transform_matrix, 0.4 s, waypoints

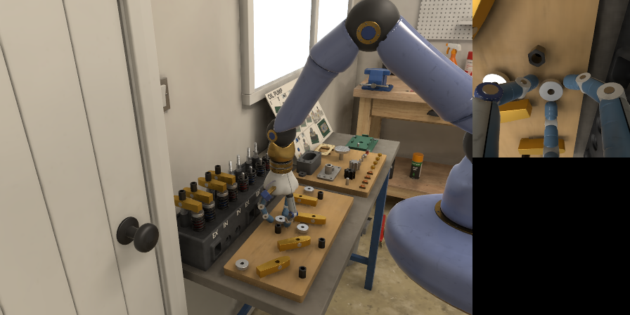R 498 41 35, -1 -1 -100, 87 -49 0, 38, tips 0 -27 147, 23 13 146, -24 13 147. Base. Camera 141 823 594, 49 -77 -40, -85 -52 -3
matrix: 0.487 0.873 -0.007 0.498 0.873 -0.487 -0.005 0.041 -0.008 -0.004 -1.000 0.035; gripper: 0.038; thumb: 0.000 -0.027 0.147; index: 0.023 0.013 0.146; middle: -0.024 0.013 0.147
base: 0.000 0.000 0.000

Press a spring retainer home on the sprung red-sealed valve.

matrix: 0.487 0.874 -0.009 0.498 0.874 -0.487 -0.006 0.041 -0.010 -0.005 -1.000 0.034; gripper: 0.024; thumb: 0.000 -0.018 0.146; index: 0.016 0.009 0.145; middle: -0.015 0.008 0.145
